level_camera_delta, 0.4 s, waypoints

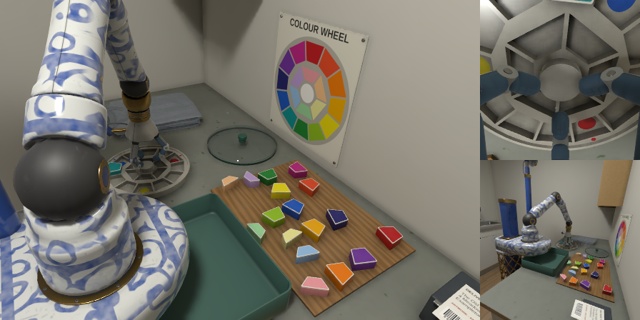R -272 569 819, -1 100 0, 27 0 96, 40, tips 0 -28 132, 24 14 133, -24 14 132. Base. Camera 614, 2 56 83, 100 -3 0

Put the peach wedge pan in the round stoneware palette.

R653477460500446499498t500501500i500499500m501500500 B500500500
